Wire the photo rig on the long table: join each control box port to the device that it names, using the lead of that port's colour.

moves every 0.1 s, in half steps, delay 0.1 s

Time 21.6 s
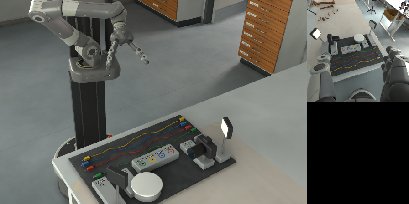C535 R479712644524562425404501471153t500408676i530590678m500590678r470590678e364676706

hold
Ri500503499r500503499
Ri500513494r500513494
Ri500520490r500520490
Ri500528482r500528482
Ri500522485r500522485
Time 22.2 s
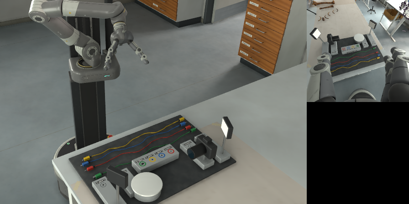C535 R479712644524562425404501471153t500408676i530605671m500590678r470605671e364676706

Ri500515489r500515489
Ri500507494r500507494
hold
Rt500501500m500499500
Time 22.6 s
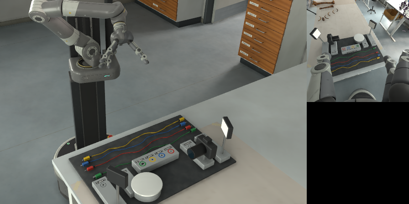C535 R479712644524562425404501471153t500407676i530623659m500590678r470623659e364676706

Rt500509500m500491500
R500498500t500512500m500488500
Rt500511500m500489500
R500498500t500509499m500490499
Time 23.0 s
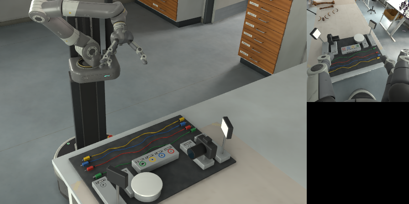C535 R479712644524562425404501471140t500417677i530621660m500580679r470621660e364676706

Rt500508499m500489499
Rt500507499m500489499
Rt500506500m500488500
Rt500507500m500487500
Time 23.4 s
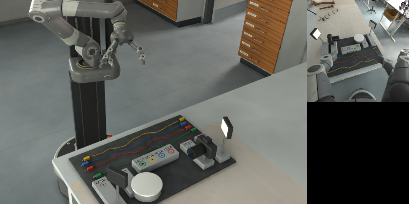C535 R479712644524562425404501471118t500426676i530621660m500567678r470621660e364676706

Rt500508500m500487500
Rt500509500m500487500
Rt500509500m500488500
R500498500t500509500m500488500
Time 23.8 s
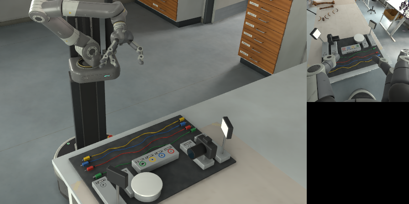C535 R479712644524562425404501471094t500434676i530621660m500551678r470621660e364676706

R500486500t500509500m500488500e500488500
R500470500t500510500m500488500e500470500
R500458500t500510500m500488500e500458500
R500450500t500510500m500488500e499456502
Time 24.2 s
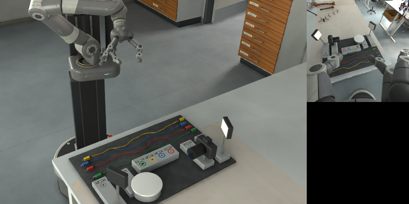C535 R479707644524562425404501471070t500444676i530621660m500537678r470621660e364673706

R500452500t500511500m500488500e499458502
R499458502t500512500m500489500e500460500
R499460502t500512500m500495500e500460500
R500460500t500512500m500496500e500460500
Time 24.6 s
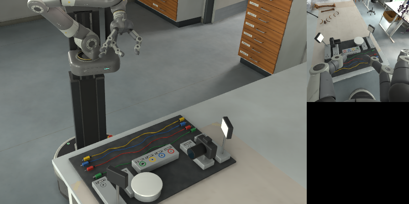C535 R479696644524562425404501471045t500456676i530621660m500524678r470621660e364663706

R500468500t500512500e499462497
R500484500t500513500e499472497
Rt500512500
Rt500506498i500503497m500490497r500503497
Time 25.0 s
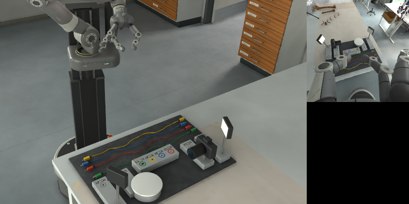C535 R479691644524562425404501471029t500470676i530621660m500521678r470621660e364655706

Rt500501500i500504496m500500501r500504496
Rt500506498i500503497m500493498r500503497
Rt500515496i500501499m500483493r500501499
Rt500503501i500505496m500504501r500505496 B505500500
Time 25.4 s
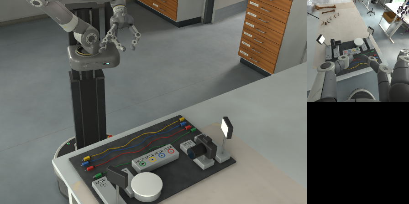C535 R479691644524562425404501471017t500476675i530620661m500516677r470620661e364655706

B515500498
Ri500505496r500505496 B528500497
Rt500497501i500504496r500504496 B541500496
Rt500498500i500502498r500502498 B550500495
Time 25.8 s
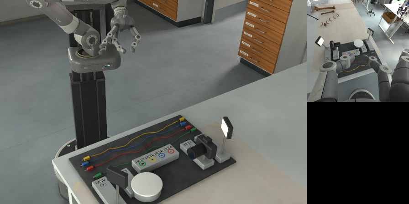C535 R480691636523562425404501471019t500478676i530623659m500520678r470623659e366655700

B556500493
B560499493
B561499493
B557500495
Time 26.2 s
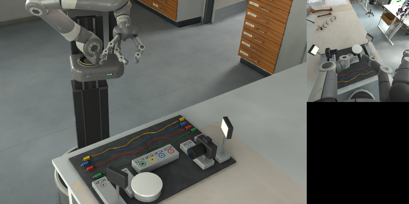C535 R485691609521562424404501474022t500477676i530625657m500521678r470625657e372655677

B551500497
B542500496
B531500496
B518500497
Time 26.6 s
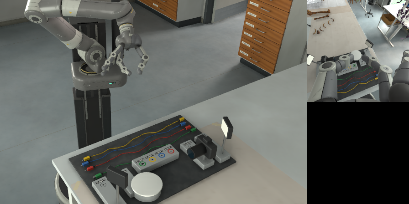C535 R489691588521562424403501475022t500477676i530625657m500521678r470625657e377655656

hold
hold
hold
hold
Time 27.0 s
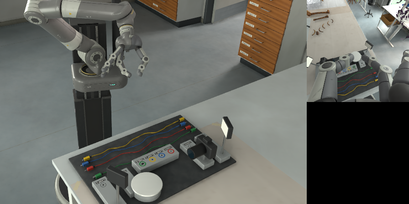C535 R489691586520562424403501475022t500477676i530625657m500521678r470625657e378655652

R501502496
hold
hold
hold
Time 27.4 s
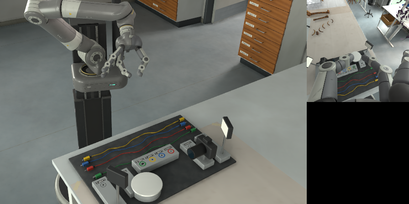C535 R489691585520562424403501475022t500477676i530625657m500521678r470625657e378655652

hold
hold
R502500501
R504504499499498502500
R506508500501496503500
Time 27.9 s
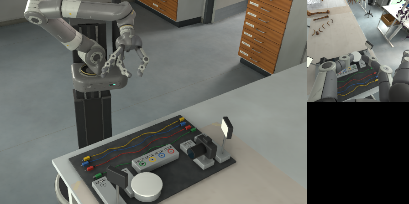C535 R490691585520562424403501475022t500477676i530625657m500521678r470625657e378655652

R509510499501494503500
R511512497501490504500
R515514499503488505500
R519518500503488505500
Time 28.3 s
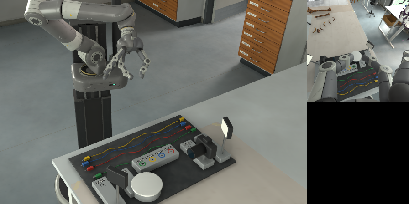C535 R492693585522563426405499470022t500476676i530625657m500521678r470625657e378655650

R521524500502486507500e505512477
R525526502502484507500
R527530500502482507500
R530534504503478509500
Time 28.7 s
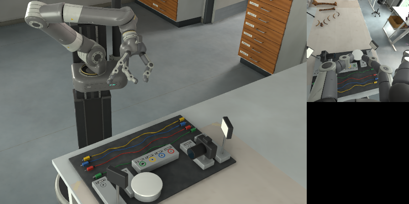C535 R496698585527565429408495460022t500476676i530625657m500521678r470625657e380658645

R534538507503476511500
R538540506503476511500e514518464
R539544508503474509500
R542548512503470509500
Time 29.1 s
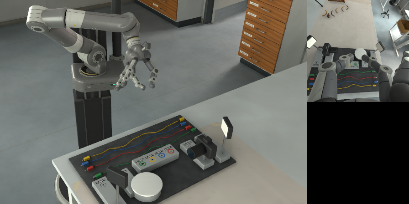C535 R504707586533569436418488445022t500476676i530625657m500521678r470625657e383660639

R545552517503468511500
R548556520502468513500
R551562525503466511500
R552564529501462511500
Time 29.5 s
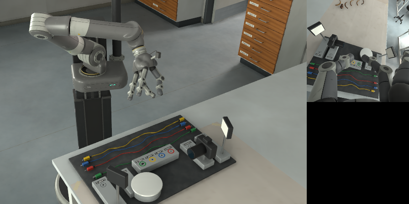C535 R515719590540574446434482427022t500476676i530625657m500521678r470625657e388664631

R552568536501460511500
R554572543503460511500
R556576548503458511500
R554578553501456511500
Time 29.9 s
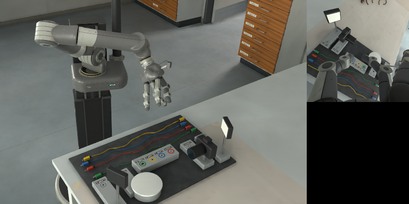C535 R527734598548578460461478411022t500476676i530625657m500521678r470625657e396670622

R552580561499452510500
R553572563489448507500e547518471
R546546546476448503500e539486498
R533514529467452498500e524458523
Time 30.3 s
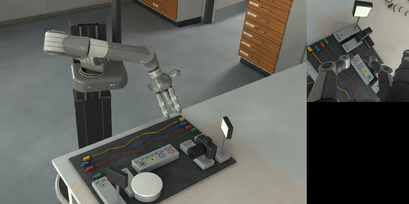C535 R539752611553581476498473404022t500476676i530625657m500521678r470625657e407675614

R522498524464456495500e516446535
R517500525465458497500e517444539
R517508525466458500500e523448541
R515516519470460503500e529450541
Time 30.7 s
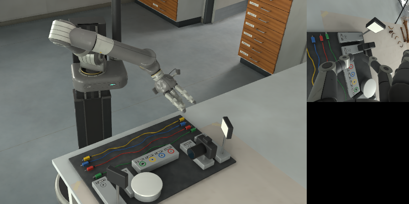C535 R545754618562574476530449419022t500476676i530625657m500521678r470625657e412665620

R510520514471460505500e535450543
R505522510473460506500e538452544
R501522509474460508500e540454546
R498522508475460511500e541456549
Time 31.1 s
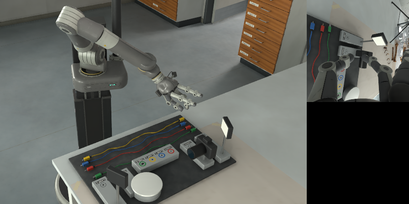C535 R548758621567571480553434447022t500476676i530625657m500521678r470625657e420654630

R489522507475460511500e541458555
R482520505477460513500e539458561
R475520505478458516500
R477520501478456516500
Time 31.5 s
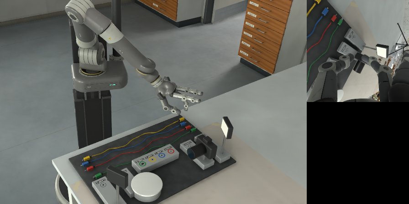C535 R546763623566574487571433480022t500476676i530625657m500521678r470625657e429645641

R484524497478456516500
R489526494478458516500
R487526494479458514500
R484520491481458515500
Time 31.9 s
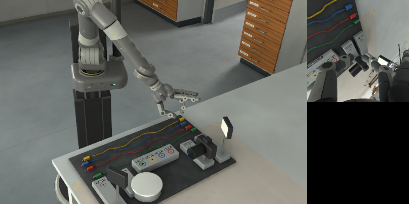C535 R542769623560580495579442517022t500476676i530625657m500521678r470625657e437641648

R480518489481458515500e536494518
R482516490481458515500e534494519
R480512489481460513500e529496520
R477508486481460513500e527496521
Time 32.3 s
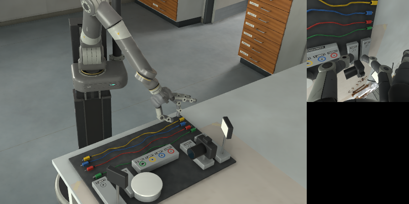C535 R538773621552585501573455551022t500476676i530625657m500521678r470625657e444641651

R473504485483460513500e527496521
R474502483483462513500e524496523
R474500483483462513500e522496522
R473500487485462514500e521496519
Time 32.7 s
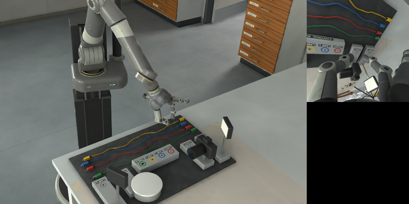C535 R532775617543590504556470577022t500476676i530625657m500521678r470625657e449640655

R472498489485460514500e519496519
R472498489486460512500e517496518
R470496488486460512500e517498520
R470494488487460513500e515498519
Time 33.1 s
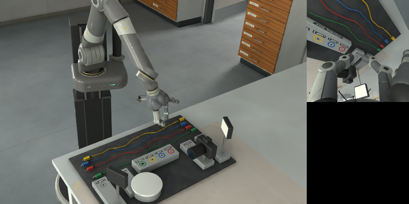C535 R526774615533594505531485594022t500476676i530625657m500521678r470625657e453639659

R472492489489462513500e513498517
R474492489490466511500e513498517
R474490489490466511500e512498516
R474488489492468512500e510498516
